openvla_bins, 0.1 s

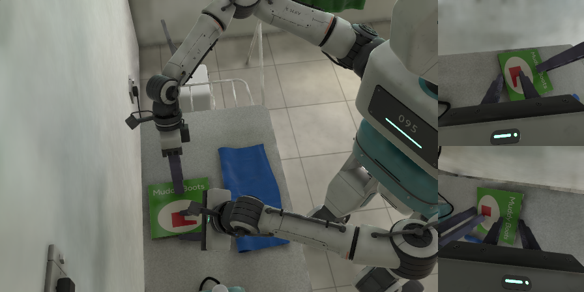R -104 94 1181, 9 86 50, -12 -49 86, 45. L -81 190 1107, -53 22 82, 2 -96 27, 45. Camera 1914, -3 -58 -81

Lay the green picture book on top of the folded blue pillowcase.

129 130 126 128 128 128 89 127 125 130 128 128 128 91
